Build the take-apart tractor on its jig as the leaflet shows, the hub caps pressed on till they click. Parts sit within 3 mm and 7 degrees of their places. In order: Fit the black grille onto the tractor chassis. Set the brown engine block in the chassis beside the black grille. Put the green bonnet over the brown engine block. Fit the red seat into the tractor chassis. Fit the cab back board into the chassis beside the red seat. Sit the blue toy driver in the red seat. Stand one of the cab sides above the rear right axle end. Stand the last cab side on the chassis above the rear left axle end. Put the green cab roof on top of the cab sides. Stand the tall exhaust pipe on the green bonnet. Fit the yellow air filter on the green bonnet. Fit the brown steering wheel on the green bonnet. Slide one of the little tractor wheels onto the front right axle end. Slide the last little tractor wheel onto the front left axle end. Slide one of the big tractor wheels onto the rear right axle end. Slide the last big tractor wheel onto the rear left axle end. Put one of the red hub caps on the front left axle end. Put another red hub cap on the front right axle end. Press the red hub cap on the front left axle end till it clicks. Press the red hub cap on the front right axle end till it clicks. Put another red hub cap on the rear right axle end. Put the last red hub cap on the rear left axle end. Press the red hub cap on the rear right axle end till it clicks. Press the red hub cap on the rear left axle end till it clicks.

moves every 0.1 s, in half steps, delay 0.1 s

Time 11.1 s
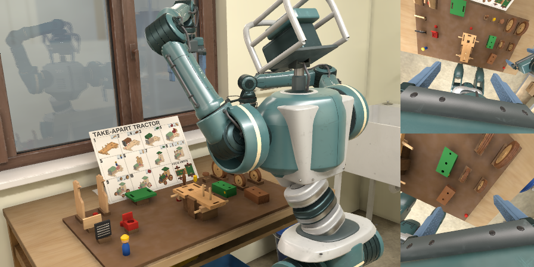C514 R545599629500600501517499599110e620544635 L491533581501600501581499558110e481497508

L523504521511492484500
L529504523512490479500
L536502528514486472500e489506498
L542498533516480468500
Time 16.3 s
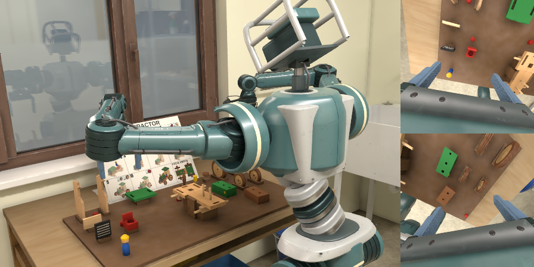C514 R545599629500600501517499599110e620544635 L436600544500600501581499558110e446553469

L483534488498500501460
L472558479498500501460
L464574475500502500468
L459584471
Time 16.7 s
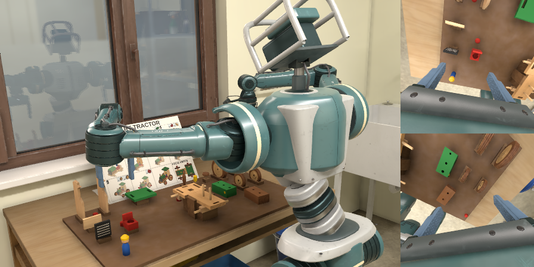C514 R545599629500600501517499599110e620544635 L432609541500600500582500558086e446555467

L459582468500500500500
L461576471
L469564478498500501500
L477546482
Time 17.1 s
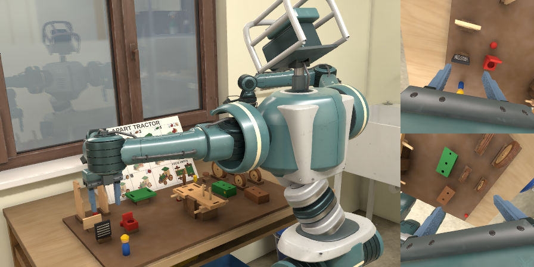C514 R545599629500600501517499599110e620544635 L423626535500600500582500558067e447560464

L487526490
L494512495
hold
L500500500
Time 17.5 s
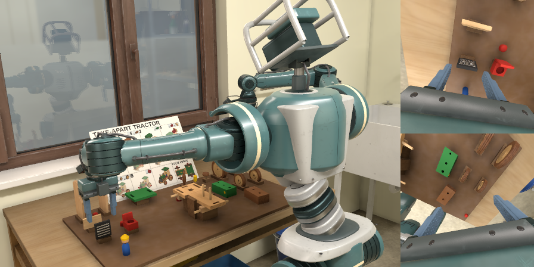C514 R545599629500600501517499599110e620544635 L421632533500600499582501558067e447561464

L500500500
L500502500
L498514501
L498526501
L498536501
L500538500502500499500
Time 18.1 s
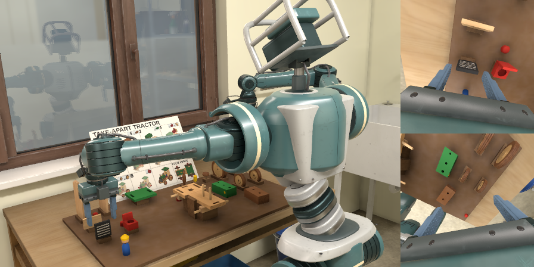C514 R545599629500600501517499599110e620544635 L421636533500600499582501558067e447561465

L500532500
L500524500
L500514500
L500506500
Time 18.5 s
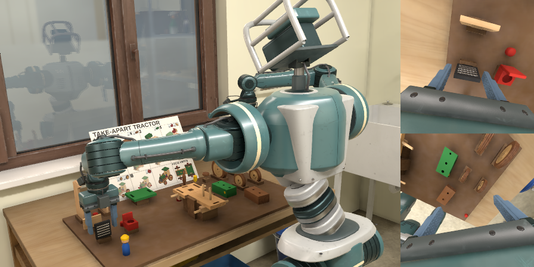C514 R545599629500600501517499599110e620544635 L421642533500600500582500558067e446563466

hold
hold
L500500500500500500471
hold
hold
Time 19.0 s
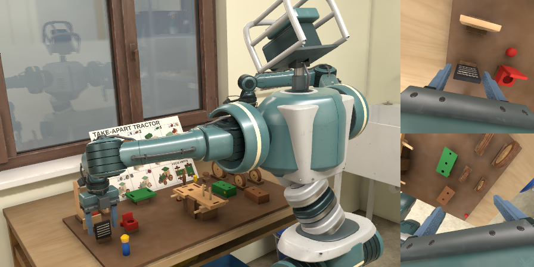C514 R545599629500600501517499599110e620544635 L420642533500600500582500558063e446563466

hold
hold
hold
R497502500500500500460 L500498500
R486508491500494503460 L500484500
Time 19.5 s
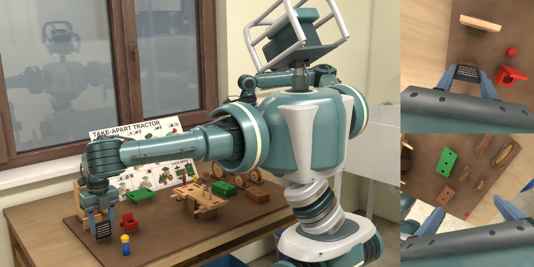C514 R545599629500600501517499599110e620544635 L420642533500600500582500558049e446563466

R469518478498488504460 L504466502
R448530464498480507460 L522450506
R430540452497472510460 L543440511
R422544446498468511460 L564436515
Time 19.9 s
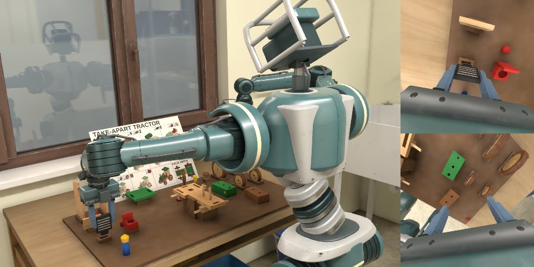C514 R538603625497600499508501600079e614546636 L423636533500600500582500558049e447562464

R419546445498468511460e426518498 L579436519
R419546445497468512460 L587442523e501486504
R422546446497468512500 L589452523e497480512
R421546447497468512500 L592462524
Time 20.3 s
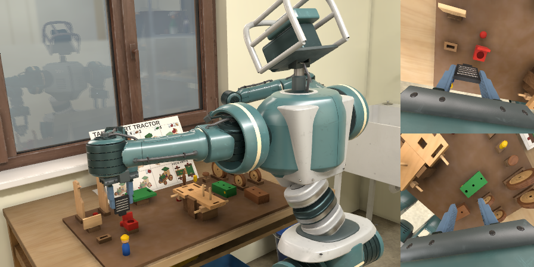C514 R521613612490599496484502599043e598550635 L438622537500600500582500558049e448560463

R418546444498468511500 L598470524
R418544444498468511500 L601480525
R422542446497470512500 L601488525
R429540451496472511500e437532472 L603494525
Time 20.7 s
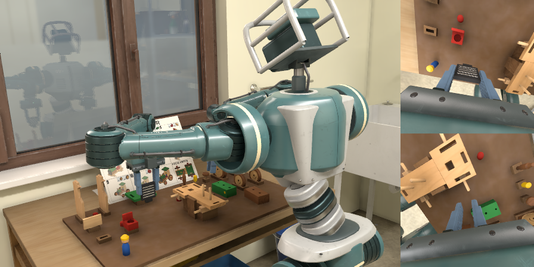C514 R503623600483598491460501592021e582558631 L459615543500600500582501558049e445556469

R439534458497476510500e447524472 L605498527
R456524471500482507500 L603502525
R473516480501488504500 L603506525e496476598
R488506491 L601512525e503474605
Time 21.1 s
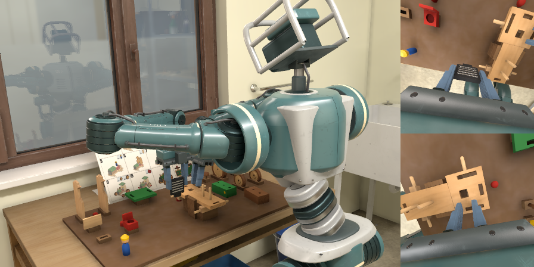C514 R490631590479597486444500583021e570564625 L482615548499600499582501558049e442552485

R497502500498500501500 L598518524
L587526523
L572528519
L550526513
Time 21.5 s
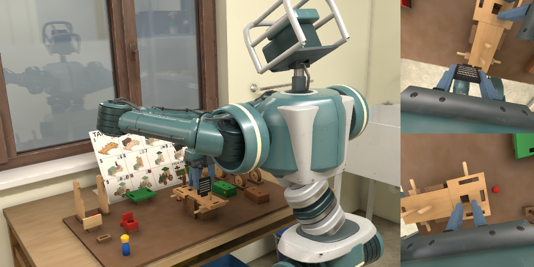C514 R489631589478597485443500582021e569565625 L502619554499600499582501558049e444549509

L530520507
L512510503
hold
hold
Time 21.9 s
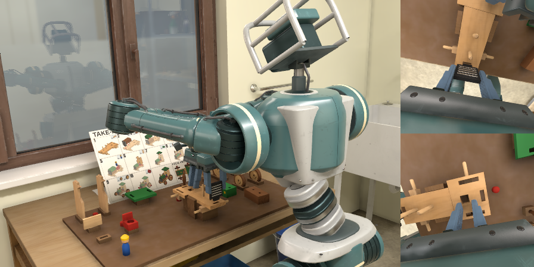C514 R489631589478596485443500582021e569565625 L510623556500600500582500558049e447550519

L500500500
R497502500 L500504500
R496504501498500501500 L498508501
R494506499 L498510501
R497504500500502503500 L500510500
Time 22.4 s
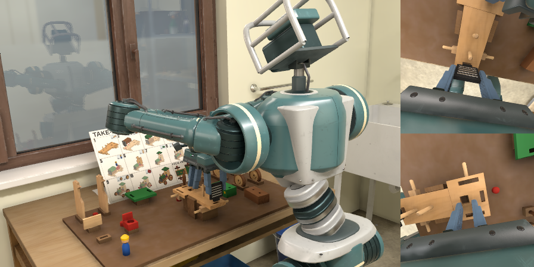C514 R488632589478596485443500582021e569566625 L510624556500600500582500558049e447551519

R499502498 L500510500
R500502500500500500500 L500510500
L500510500
L500510500
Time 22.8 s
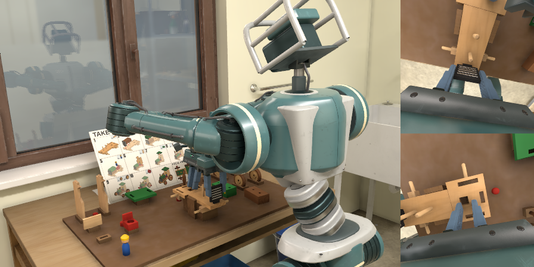C514 R488632589477596485443499582021e569566625 L510626556500600500582500558049e447552520

L500508500
L498508501
hold
hold
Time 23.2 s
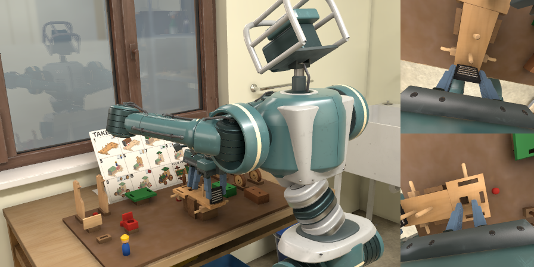C514 R488632589477596485443499582021e569566625 L510628556500600500582500558049e447554520

L500502500500500500513
hold
hold
hold
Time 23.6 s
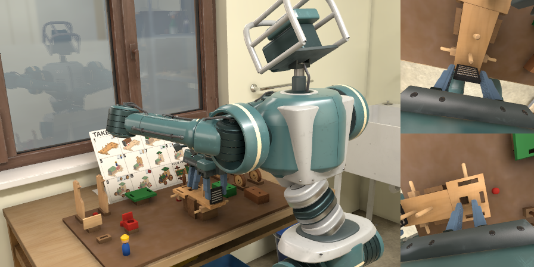C514 R488632589477596485443499582021e569566625 L510628556500600500582500558058e447554520

R500498500 L500496500
R503482500500502500500 L500480500
R508468501500506500540 L498458501
R522474503500518497540 L494440499e502460483
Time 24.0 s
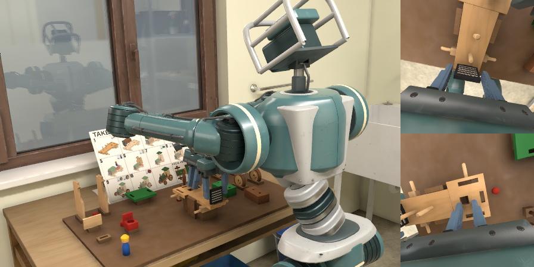C514 R488631589477596485443500582021e569565625 L510626556500600500582500558062e447553520

R536490508498530494540 L483438498
R544502509498536494536 L449470495
R546508511500538493500 L414508492500500500491
R543510511500538493500 L398528486
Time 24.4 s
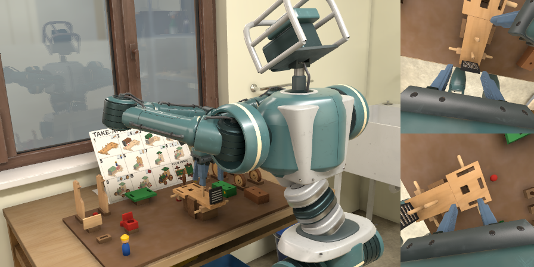C514 R495628591477597488460502592049e574562628 L505616556500600500582500558062e445547512

R543512508498536494500 L395530486
R546512508498536494500e526490511 L396530488
R544512509498536494500 L396530488e500518423
R542512509498536494500 L396530488
